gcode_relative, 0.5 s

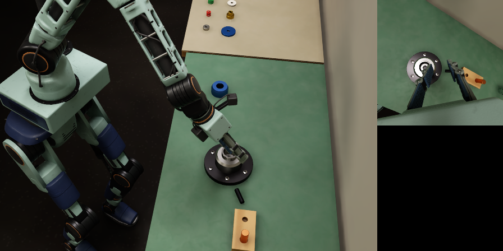R 594 114 130, 43 27 -86, 87 -38 31, 46. Camera 887 -570 1138, -35 53 -77, 84 55 0

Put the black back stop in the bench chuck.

G91 G1 X24.6 Y-22.0 Z-31.6 A-17.4 B17.0 C46.4 S45.7
